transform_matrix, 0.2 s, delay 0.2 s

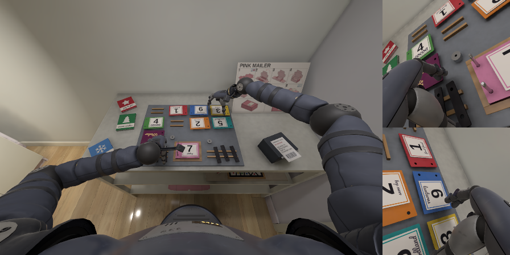R 681 -151 91, 1 1 -100, 71 70 2, 96, tips 15 -9 124, 24 102 125, 6 102 125, -10 40 66, -21 39 59. L 418 133 52, 1 0 -100, -99 -13 -1, 96, tips 15 9 124, 24 -102 126, 7 -102 126, -9 -40 66, -22 -39 60. Base. Head 0 52. Camera 125 0 616, 61 0 -79, 0 -100 0
right matrix: -0.704 0.710 0.008 0.681 0.710 0.704 0.015 -0.151 0.005 0.016 -1.000 0.091; gripper: 0.096; thumb: 0.015 -0.009 0.124; index: 0.024 0.102 0.125; middle: 0.006 0.102 0.125; ring: -0.010 0.040 0.066; little: -0.021 0.039 0.059
left matrix: 0.129 -0.992 0.008 0.418 -0.992 -0.129 0.001 0.133 0.001 -0.008 -1.000 0.052; gripper: 0.096; thumb: 0.015 0.009 0.124; index: 0.024 -0.102 0.126; middle: 0.007 -0.102 0.126; ring: -0.009 -0.040 0.066; little: -0.022 -0.039 0.060
base: 0.000 0.000 0.000
head: -0.001 0.909

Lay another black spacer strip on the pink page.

right matrix: -0.703 0.711 0.007 0.681 0.711 0.703 0.015 -0.151 0.006 0.016 -1.000 0.091; thumb: 0.015 -0.008 0.124; little: -0.021 0.040 0.059
left matrix: 0.132 -0.991 0.008 0.418 -0.991 -0.132 0.001 0.134 0.000 -0.008 -1.000 0.031; gripper: 0.095; thumb: 0.015 0.008 0.124; index: 0.024 -0.101 0.126; ring: -0.009 -0.041 0.066; little: -0.021 -0.039 0.059
head: -0.001 0.907
